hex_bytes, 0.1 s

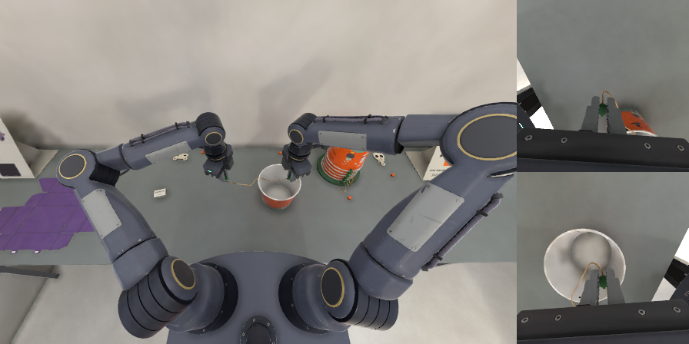R 122 555 372, 0 100 -1, 34 0 -94, 10. L -127 555 372, 0 100 0, 34 0 94, 10. Base. Head 0 54. Camera 776, 0 82 58, 100 0 0

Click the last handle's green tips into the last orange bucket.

7F68197F5800800800FFF7F87E77F5800800800FFF6E2801801800800
